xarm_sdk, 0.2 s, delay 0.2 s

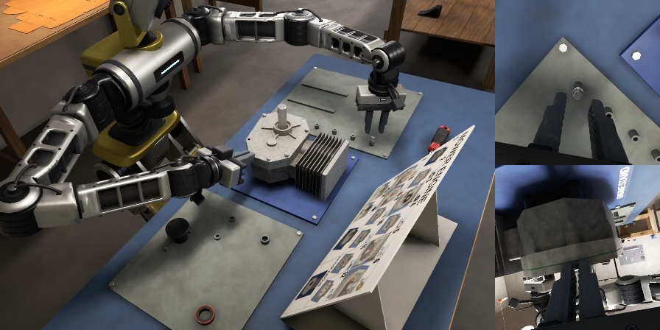R 378 -89 934, 18 91 -37, -98 20 0, 5. L 603 198 885, 0 0 -100, -89 -45 0, 24. Base. Camera 770 -687 1577, -40 61 -68, 87 49 -7
right.set_servo_cartesian([377.9, -89.3, 934.2, -179.8, 68.0, -101.0])
right.set_gripper_position(39)
left.set_servo_cartesian([602.5, 197.7, 885.0, 179.8, -0.1, -63.4])
left.set_gripper_position(189)
base.move(0.0, 0.0, 0.0)

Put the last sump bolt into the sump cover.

right.set_servo_cartesian([377.2, -86.4, 933.1, -180.1, 67.9, -101.1])
right.set_gripper_position(58)
left.set_servo_cartesian([602.9, 196.6, 869.3, 179.9, -0.1, -63.6])
base.move(0.2, 0.0, 0.0)
